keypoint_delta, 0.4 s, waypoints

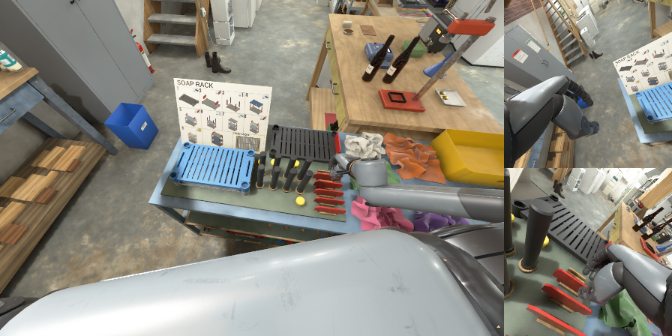R 333 613 349, 0 100 0, 14 0 99, 25, tips 17 26 124, 25 68 125, 6 67 125, -13 41 67. L -452 156 277, 0 100 0, 17 0 -99, 20, tips 17 -21 123, 26 -71 125, 6 -44 75, -13 -40 67. Base. Head -10 59. Camera 705, 0 86 52, 100 0 0

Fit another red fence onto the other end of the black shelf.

R500518500501500514497500485t500508500i499491500m500492500r500500500 L500500500501500496499500505t500500500i500500500m500500500r500500499 B500500500 E501500
